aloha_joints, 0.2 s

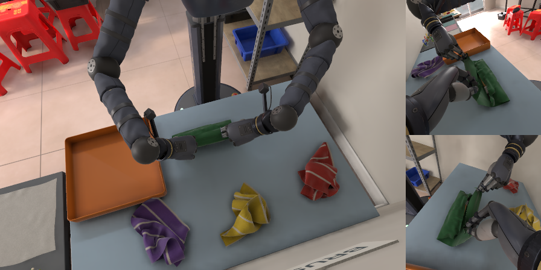R joints 40 41 -41 74 92 -92 -58, 476 -251 102, -37 0 -93, 12 99 -5, 0, tips 15 37 125, 25 49 125, 8 50 126, -10 43 56, -22 42 51. L joints 59 9 -73 62 99 -70 -41, 477 -76 106, -38 -1 -93, 0 100 -1, 0, tips 19 -53 122, 23 -69 125, 6 -55 124, -10 -43 56, -22 -42 50. Torso joints 765. Base. Camera 829 -262 847, -44 10 -89, 28 96 -3
[1.022, 0.151, -1.276, 1.085, 1.719, -1.222, -0.724, 0.00, 0.019, -0.053, 0.122, 0.023, -0.069, 0.125, 0.006, -0.055, 0.124, -0.010, -0.043, 0.056, -0.022, -0.042, 0.050, 0.697, 0.711, -0.709, 1.288, 1.611, -1.606, -1.007, 0.00, 0.015, 0.037, 0.125, 0.025, 0.049, 0.125, 0.008, 0.050, 0.126, -0.010, 0.043, 0.056, -0.022, 0.042, 0.051, 0.765, 0.000, 0.000, 0.000]

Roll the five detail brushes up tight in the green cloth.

[1.023, 0.148, -1.276, 1.078, 1.719, -1.223, -0.726, 0.00, 0.017, -0.060, 0.118, 0.023, -0.066, 0.124, 0.005, -0.050, 0.122, -0.011, -0.043, 0.055, -0.021, -0.041, 0.051, 0.698, 0.712, -0.708, 1.287, 1.611, -1.605, -1.008, 0.00, 0.017, 0.055, 0.119, 0.021, 0.041, 0.122, 0.006, 0.041, 0.122, -0.010, 0.043, 0.056, -0.022, 0.042, 0.050, 0.765, 0.000, 0.000, 0.000]
